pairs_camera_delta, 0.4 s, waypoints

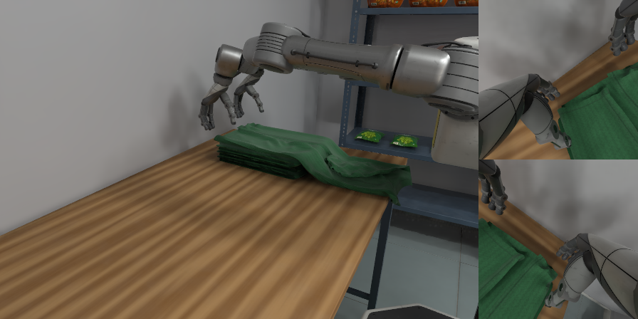R 41 -190 1463, 27 94 19, -81 11 57, 86, tips 10 0 134, 25 102 136, 7 102 135, -12 103 131. L -61 -130 1307, 26 94 20, 81 -11 -57, 86, tips 10 0 134, 25 -103 136, 7 -102 135, -12 -103 132. Base. Camera 475, 0 -93 -36

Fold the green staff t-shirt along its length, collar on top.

R: position x=-1 y=+4 z=+3 rotation rx=-0.6 ry=+0.8 rz=-0.5 grip=-1 thumb thumb_x=+0 thumb_y=+1 thumb_z=+0 index index_x=+0 index_y=+0 index_z=+0 middle middle_x=+0 middle_y=+0 middle_z=+0 ring ring_x=+0 ring_y=-1 ring_z=+0 | L: position x=-3 y=+4 z=+3 rotation rx=-0.7 ry=+0.3 rz=-0.6 grip=+1 thumb thumb_x=+0 thumb_y=+0 thumb_z=+0 index index_x=+0 index_y=+0 index_z=+0 middle middle_x=+0 middle_y=+0 middle_z=+0 ring ring_x=+0 ring_y=+0 ring_z=+0 | base forward=+0 left=+0 turn_left=+0.0
